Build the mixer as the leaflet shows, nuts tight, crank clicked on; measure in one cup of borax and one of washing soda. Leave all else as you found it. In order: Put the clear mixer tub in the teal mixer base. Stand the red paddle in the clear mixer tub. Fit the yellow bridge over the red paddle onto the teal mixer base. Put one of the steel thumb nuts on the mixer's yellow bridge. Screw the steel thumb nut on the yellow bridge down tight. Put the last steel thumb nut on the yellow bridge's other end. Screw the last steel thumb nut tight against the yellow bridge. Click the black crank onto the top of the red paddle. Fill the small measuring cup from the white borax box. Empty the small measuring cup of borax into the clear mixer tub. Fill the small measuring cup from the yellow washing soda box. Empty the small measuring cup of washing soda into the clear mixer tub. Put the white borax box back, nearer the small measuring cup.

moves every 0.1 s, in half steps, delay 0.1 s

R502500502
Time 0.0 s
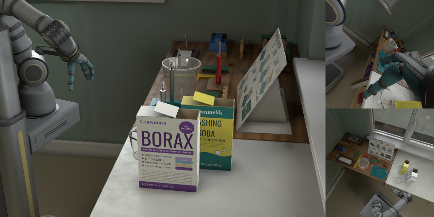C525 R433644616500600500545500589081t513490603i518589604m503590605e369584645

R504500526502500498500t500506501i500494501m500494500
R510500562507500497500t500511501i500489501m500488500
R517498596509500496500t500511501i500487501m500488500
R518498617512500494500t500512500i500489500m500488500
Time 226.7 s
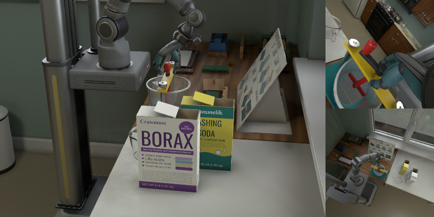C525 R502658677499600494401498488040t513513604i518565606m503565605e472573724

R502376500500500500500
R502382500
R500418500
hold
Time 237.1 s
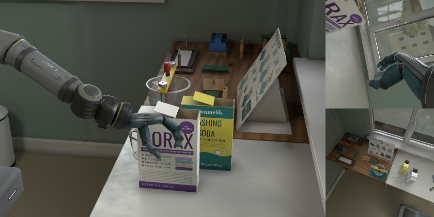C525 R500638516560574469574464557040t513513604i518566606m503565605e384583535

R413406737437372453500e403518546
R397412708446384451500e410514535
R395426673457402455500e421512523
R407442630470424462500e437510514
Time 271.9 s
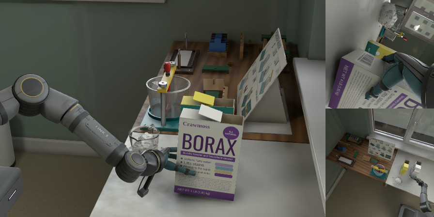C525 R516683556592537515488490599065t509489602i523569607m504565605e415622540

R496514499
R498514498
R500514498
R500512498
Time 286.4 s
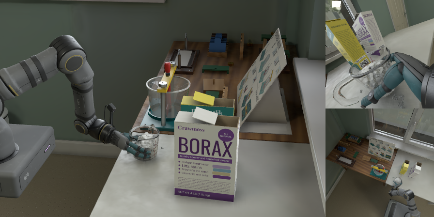C525 R484694603592534518519500402081t513477596i518594601m504592604e431611586

Rm500495500
Rm499495500
Ri500501500m499495500
Rm500494500
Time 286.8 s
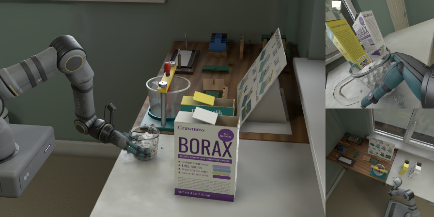C525 R484694603592534518519500402081t512477596i518596600m503585605e431611586

Rt500501500m500499500
Rt501513506i500491503m500495501
Rt501526509i500482505m500490501
Rt502534508i499476505m500485500
R500496498m500484499
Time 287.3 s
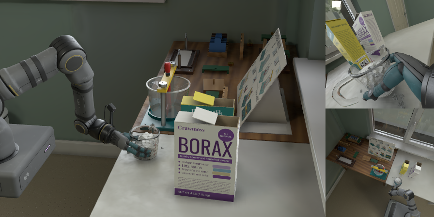C525 R484694603592534518519500402080t513490602i517585604m503582606e431611586

R500484498t501529502i499478504m500476496
R500470498t500533502i500477504m500476496
R500460498t500534502i500478504
R500456498m502479497
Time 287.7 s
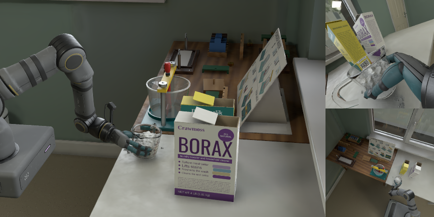C525 R484692603592534518519500402080t511489602i517584605m502579606e431609586

R498462498t503538502i500475503m502482498
R500472498
R498484498
hold
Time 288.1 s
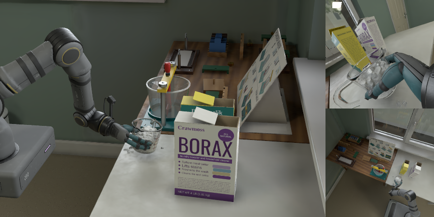C525 R484687603592534518519500402081t509489602i518586605m503580606e429604584

hold
Rt504544502i499469501m501477496
hold
hold
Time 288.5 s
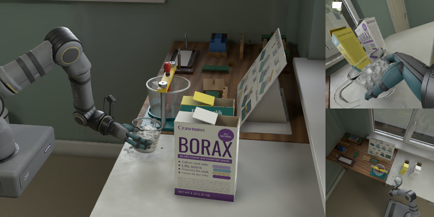C525 R484687603592534518519500402081t509489602i518584605m502581606e429604584

hold
hold
hold
hold
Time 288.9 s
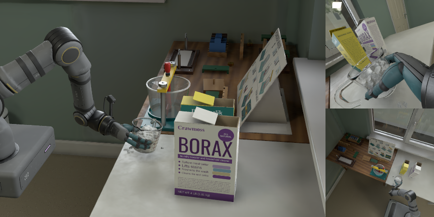C525 R484687603592534518519500402081t509489602i518584605m502581606e429604584

R484486523502488500500
R470474549502474500500
R459464573502462500500
R453460582500456500500
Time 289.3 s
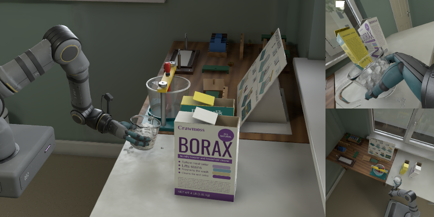C525 R480684609590534527529500404081t509489602i518584605m502581606e427601585

R452460583500454500500
R452460583500454498500
R452458583500454498500
R452460583500454498500
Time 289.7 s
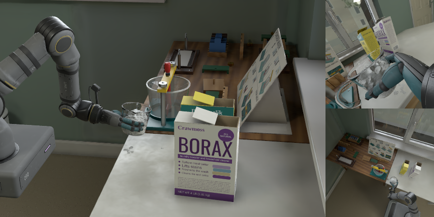C525 R473678623581534548551500414081t508489602i518584605m502581606e422596586

R452458583500454500500
R454460584502456500500
R458460585502456500500
R462462588504456501500
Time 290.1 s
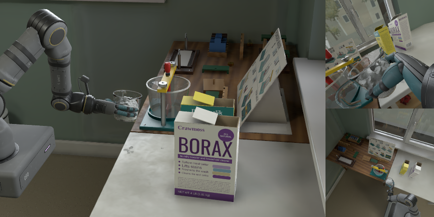C525 R465673637567534566570500429081t508489602i518584605m502581606e418591586

R471466592505456503500
R481472594506456508500
R494478599508456512500
R504482601509458514500
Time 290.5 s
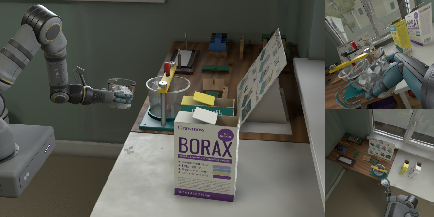C525 R461669650551533579583503445081t508489602i518584605m502581606e416589586

R511486603511458517500
R513488604512460517500
R515488604512460517500
R516488602512460517500
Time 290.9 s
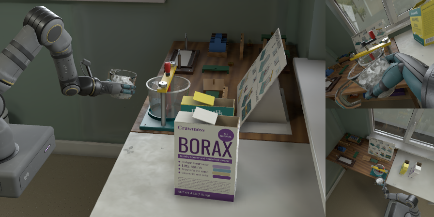C525 R462667669527532591593514467081t508489602i518584605m502581606e418590585

R517488594514464522500
R520486583515468526500
R521484562515476532500
R524484540516482537500
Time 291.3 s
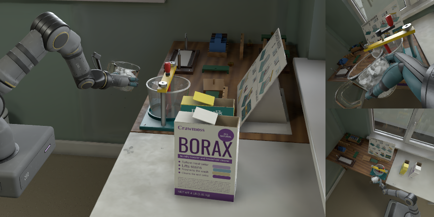C525 R464665684506527596595528486081t508489602i518584605m502581606e422595585

R522482519515490540500
R524482503517494543500
R522482495514498544500
R523482491514500544500
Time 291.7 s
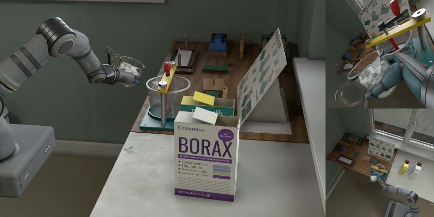C525 R467663686496519598587548494081t508489602i518584605m502581606e427597581

R521482490514500544500
R519482490513500542500
R514486493511500531500
hold
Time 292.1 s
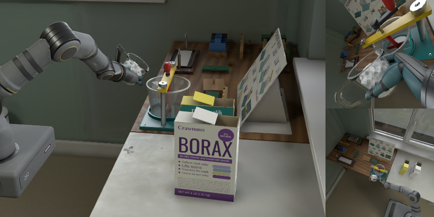C525 R469661685493511599574567498081t508489602i518584605m502581606e430599576

R503494497
hold
hold
hold
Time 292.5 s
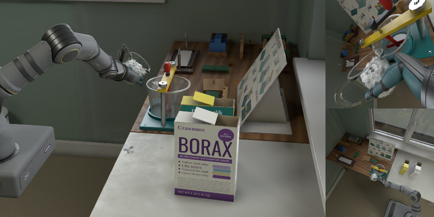C525 R470660685493510599572569498081t508489602i518584605m502581606e430599575

hold
hold
R498496498
hold
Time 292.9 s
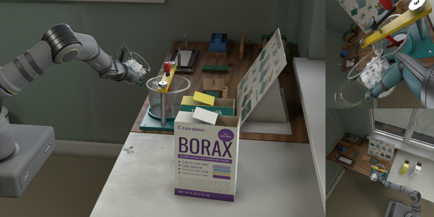C525 R470660685493510599572569498081t508489602i518584605m502581606e430599575

hold
R501494496502500509500
R505492495506500520500
R510488494508500527500
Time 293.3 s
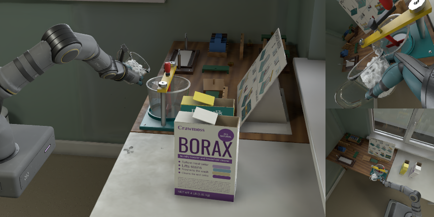C525 R470660685492509599570571499081t508489602i518584605m502581606e431599574

R512488492509500531500
R512488492511500531500
R512488494511500531500
R514488493511500531500
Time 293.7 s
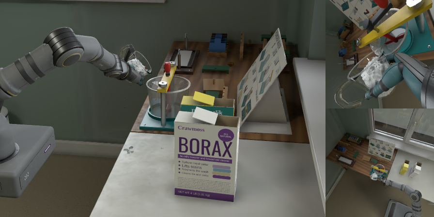C525 R471659685492503600559581502081t508489602i518584605m502581606e432601572

R512488494511500533500
R512488494509500533500
R510488494511500533500
R512488494509500531500
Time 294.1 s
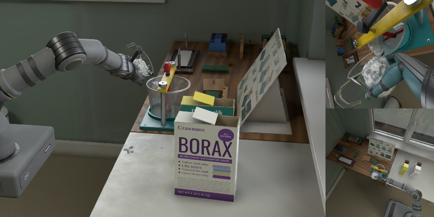C525 R474657684492495600542590508081t509490603i518584605m502581606e434604570

R512490492511500531500
R514488493511500531500
R512490494511500531500
R512490494511500531500
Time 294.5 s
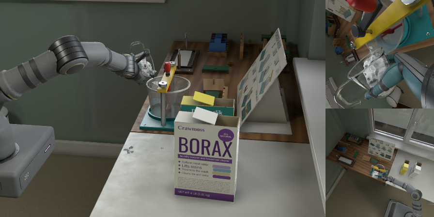C525 R476656683493488599526596513081t509490603i518584605m503581606e436606569

R512490494509500531500
R512490492509500531500
R512490492509500531500
R512490494511500531500
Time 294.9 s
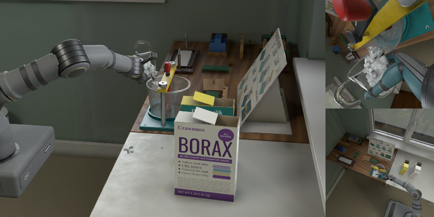C525 R477655683496482598510598518081t510490603i518584605m503581606e437608569

R512488494511500531500
R512488494511500531500
R512488494509500531500
R512490494509500531500
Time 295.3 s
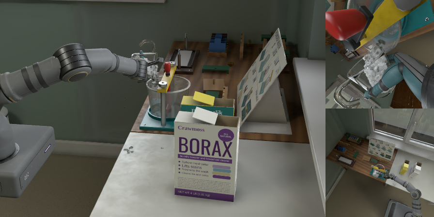C525 R479653682499477597495597523081t510490603i518584605m503581606e437611569

R512490494509500531500
R510492494511500531500
R510492494511500531500
R507494495511500531500
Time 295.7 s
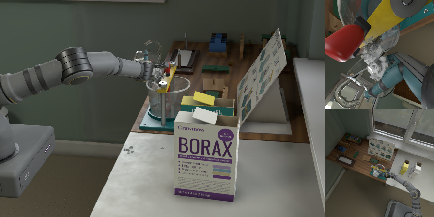C525 R481652681504471596477593529081t511490603i518584605m503581606e439614569

R509494496511500531500
R509494496511500531500
R509494496509500531500
R507494495509500531500
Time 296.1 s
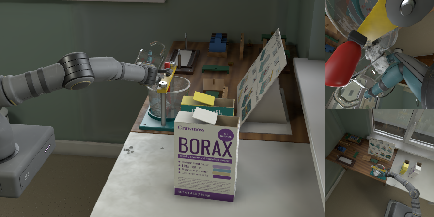C525 R483652681509467594462586534081t511490603i518584605m503581606e439618570

R507494495510500529500
R505496497507500522500
R503496497
hold
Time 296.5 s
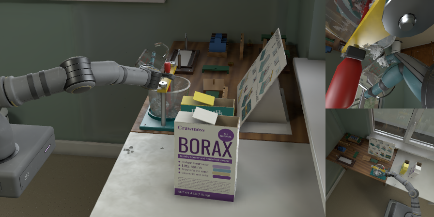C525 R484651680513465593451579537081t511489603i518584605m503581606e440620570

hold
hold
hold
hold
